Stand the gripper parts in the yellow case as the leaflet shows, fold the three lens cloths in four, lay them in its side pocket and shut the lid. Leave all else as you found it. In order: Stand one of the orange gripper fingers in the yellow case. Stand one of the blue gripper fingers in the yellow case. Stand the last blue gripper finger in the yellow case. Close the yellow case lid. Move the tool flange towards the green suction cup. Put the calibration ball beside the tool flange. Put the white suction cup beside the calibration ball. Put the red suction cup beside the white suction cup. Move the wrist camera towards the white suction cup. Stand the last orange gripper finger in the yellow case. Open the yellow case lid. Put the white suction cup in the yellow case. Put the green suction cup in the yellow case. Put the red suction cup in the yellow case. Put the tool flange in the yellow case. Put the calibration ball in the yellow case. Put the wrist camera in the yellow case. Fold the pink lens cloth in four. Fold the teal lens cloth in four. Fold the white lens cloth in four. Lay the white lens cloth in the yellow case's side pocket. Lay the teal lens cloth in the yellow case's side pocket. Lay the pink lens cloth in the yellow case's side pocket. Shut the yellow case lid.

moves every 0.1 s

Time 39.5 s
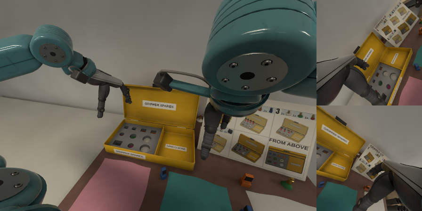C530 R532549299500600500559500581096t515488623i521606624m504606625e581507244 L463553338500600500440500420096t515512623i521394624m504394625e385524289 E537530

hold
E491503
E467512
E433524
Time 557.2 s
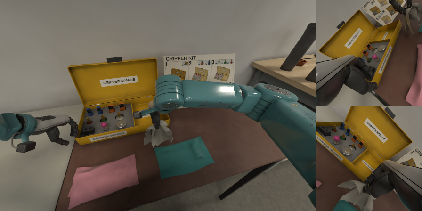C541 R498593328503599490474511596000t512534625i521547625m502550626e576554313 L418596312500600500475500403021t515471624i521435626m504436625e370539229 E486541

hold
hold
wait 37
R499502503
R498505507499501499500
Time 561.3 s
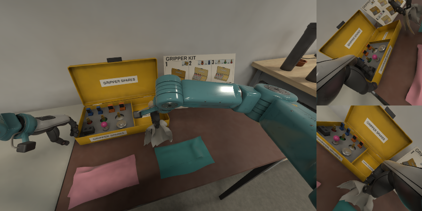C541 R497594329503599489474511596000t512534625i521547625m502550626e576554313 L418596312500600500475500403021t515471624i521435626m504436625e370540229 E486541

R497508510498501499500
R497509512497500499500
R497509514497500499500
R496507514497501500500
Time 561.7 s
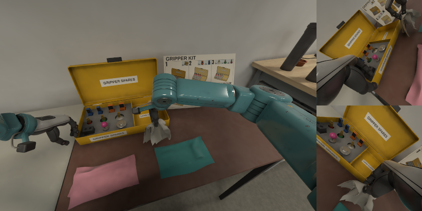C541 R496597334504599485475516596000t512534625i521547625m502550626e574555313 L418596312500600500475500403021t515471624i521435626m504436625e370539229 E486541

R496506514498500500500
R496505515498500499500
R497505516498500499500
R496505515497500500500
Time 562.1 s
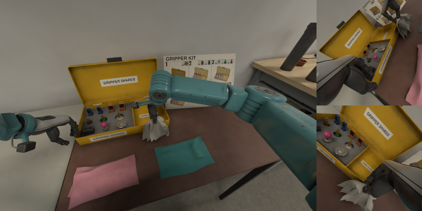C541 R494600340505598481475520595000t512534625i521547625m502550626e571555313 L418596312500600500475500403021t515471624i521435626m504436625e370539229 E486541

R496505515497500500500
R496505515498500499500
R496505515498500499500e491496502
R496506515498500500500
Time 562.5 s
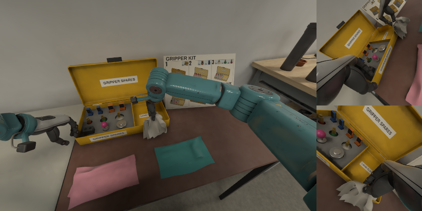C541 R493602347506597477476524594000t512534625i521547625m502550626e567555314 L418596312500600500475500403021t515471624i521435626m504436625e370539229 E486541

R497507514498500500500
R497509513498500499500
R497510513
R496511512499500500500
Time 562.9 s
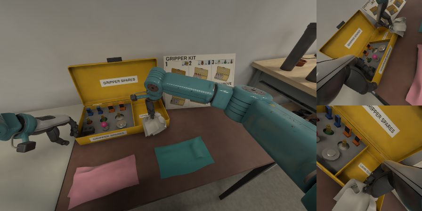C541 R491606352507596474476527593000t512534625i521547625m502550626e563555314 L418595312500600500475500403021t515471624i521435626m504436625e370539229 E486541

R497511511
R497512509
R498514508500500500500
R499514508
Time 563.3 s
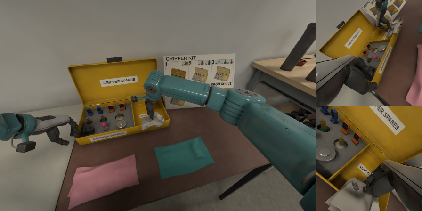C541 R490611356507596473476528593000t512534625i521547625m502550626e559558314 L418595312500600500475500403021t515471624i521435626m504436625e370539229 E486541

R498513508
R497511510
R497509512502500500500
R497506513503500501500
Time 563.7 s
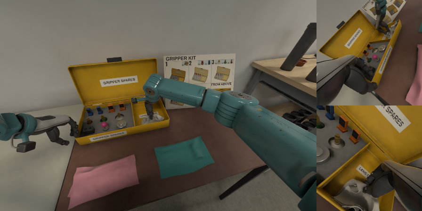C541 R489615361507597475475526593000t512534625i521547625m502550626e556559313 L418595312500600500475500403021t515471624i521435626m504436625e370539229 E486541

R497504514503501501500
R496503515503501501500
R496501515503500500500
R496500515503500501500
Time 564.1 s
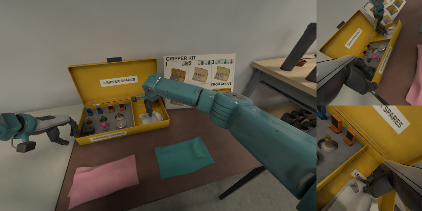C541 R487616367506597478476522594000t512534625i521547625m502550626e552559313 L418595312500600500475500403021t515471624i521435626m504436625e370539229 E486541

R496500515504500501500
R496500515504500501500
R496500514503500501500
R497500512503500501500
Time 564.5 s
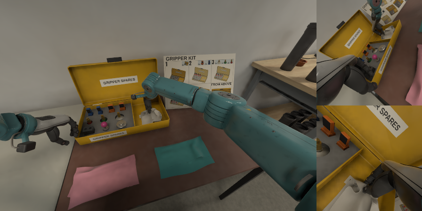C541 R486616373504598483476518595000t512534625i521547625m502550626e547559312 L418595312500600500475500403021t515471624i521435626m504436625e370539229 E486541

R497500510
R499500507502500500500
R499500504
hold
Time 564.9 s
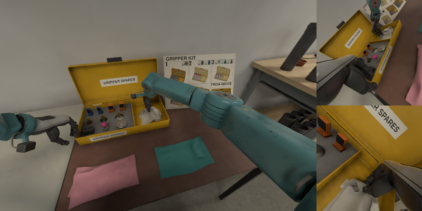C541 R485616376504599485475516596000t512534625i521547625m502550626e545559312 L418595312500600500475500403021t515471624i521435626m504436625e370539229 E486541

hold
hold
hold
hold
hold
R501501500
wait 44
R500499500
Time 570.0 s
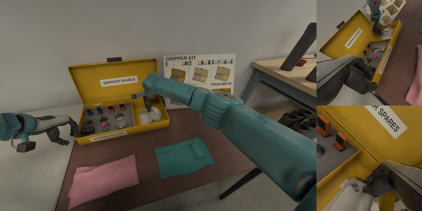C541 R485617376504599485475516596000t512534625i521547625m502550626e545559312 L418595312500600500475500403021t515471624i521435626m504436625e370539229 E486541

Rt506529488i498486493m503492495
R500498501501500501500t504510496i500504499m502505498
Rt503496500i500516501m501514500
R500499500t502492500i500520501m500514499
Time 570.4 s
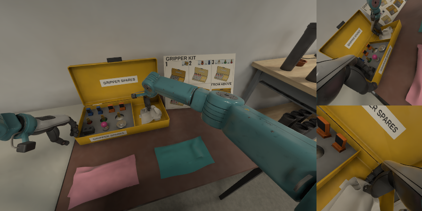C541 R485616376503599486475515596003t514537623i521553625m504557625e546559312 L418595312500600500475500403021t515471624i521435626m504436625e370539229 E486541

R499499500t501489501i500515500m500511500
R499498500501500500500t500495501i500505500m500504500
Rt500499500i500499500m501500500
Rm500499500
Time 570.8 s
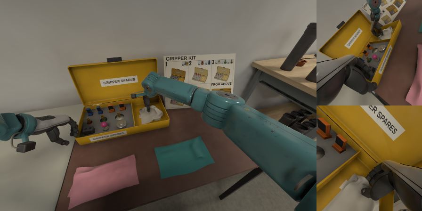C541 R485615376503599487475514596024t515527624i521567625m504566625e546559312 L418595312500600500475500403021t515471624i521435626m504436625e370539229 E486541

hold
hold
R501493500501499501500
R501484499502499501500
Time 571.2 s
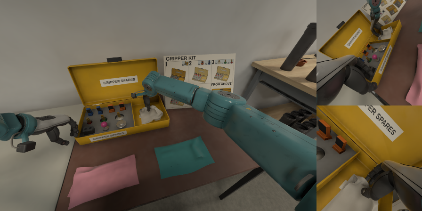C541 R485613376503599488474512596022t515528624i521566625m504566625e547558313 L418596312500600500475500403021t515471624i521435626m504436625e370539229 E486541

R501477498504500501500e513488505
R501474496504500501500
R504472494504500501500
R506473492504499501500
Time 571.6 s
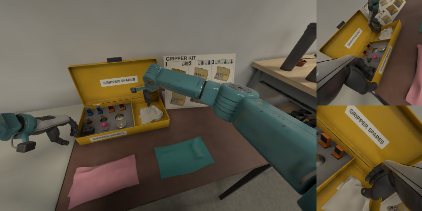C541 R486602374501600494474506596022t515528624i521565625m504566625e553554314 L418596312500600500475500403021t515471624i521435626m504436625e370539229 E486541

R508476488503496501500
R511481483502493501500
R514487480502491501500
R516492478502489500500
